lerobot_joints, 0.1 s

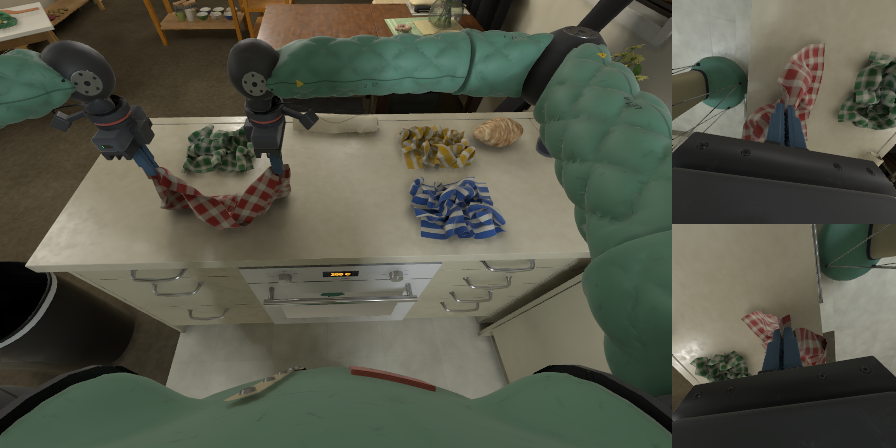R joints 87 18 -89 114 -93 91 6, 586 132 1157, 0 0 -100, -100 0 0, 2. L joints 96 78 -100 127 88 -86 -41, 582 414 1155, 0 0 -100, 100 1 0, 3. Torso joints 837. Base. Head 0 55. Camera 129 4 1588, 57 0 -82, 0 -100 0
{"right_j1.pos": 87.0, "right_j2.pos": 17.8, "right_j3.pos": -89.4, "right_j4.pos": 113.9, "right_j5.pos": -93.2, "right_j6.pos": 90.7, "right_j7.pos": 6.0, "right_grip.pos": 2, "left_j1.pos": 96.4, "left_j2.pos": 77.7, "left_j3.pos": -99.9, "left_j4.pos": 126.9, "left_j5.pos": 88.5, "left_j6.pos": -86.2, "left_j7.pos": -40.5, "left_grip.pos": 2, "t1.pos": 836.8, "forward.pos": 0.0, "left.pos": 0.0, "turn_left.pos": 0.0, "pan.pos": -0.1, "tilt.pos": 54.9}

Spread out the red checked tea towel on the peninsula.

{"right_j1.pos": 88.5, "right_j2.pos": 21.2, "right_j3.pos": -87.7, "right_j4.pos": 116.1, "right_j5.pos": -90.8, "right_j6.pos": 92.1, "right_j7.pos": 4.7, "right_grip.pos": 0, "left_j1.pos": 97.7, "left_j2.pos": 75.1, "left_j3.pos": -97.9, "left_j4.pos": 127.7, "left_j5.pos": 91.0, "left_j6.pos": -88.3, "left_j7.pos": -37.2, "left_grip.pos": 0, "t1.pos": 836.6, "forward.pos": 0.1, "left.pos": -0.1, "turn_left.pos": 0.0, "pan.pos": -0.1, "tilt.pos": 54.9}
